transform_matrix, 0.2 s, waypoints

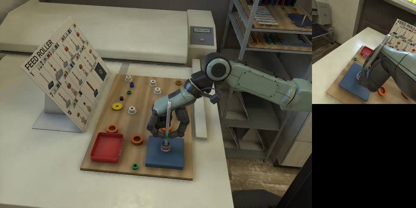R 579 4 91, 5 26 -96, 100 -8 3, 4, tips 23 38 129, 25 70 131, 8 54 78, -14 51 69. Base. Camera 660 532 663, -7 -77 -64, -100 6 3
matrix: 0.074 0.996 0.050 0.579 0.961 -0.084 0.264 0.004 0.267 0.028 -0.963 0.091; gripper: 0.004; thumb: 0.023 0.038 0.129; index: 0.025 0.070 0.131; middle: 0.008 0.054 0.078; ring: -0.014 0.051 0.069
base: 0.000 0.000 0.000

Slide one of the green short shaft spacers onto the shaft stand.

matrix: 0.075 0.995 0.058 0.579 0.961 -0.088 0.261 0.004 0.265 0.037 -0.964 0.063; gripper: 0.000; thumb: 0.024 0.045 0.126; index: 0.026 0.062 0.127; middle: 0.008 0.054 0.077; ring: -0.014 0.051 0.068
base: 0.000 0.000 0.001
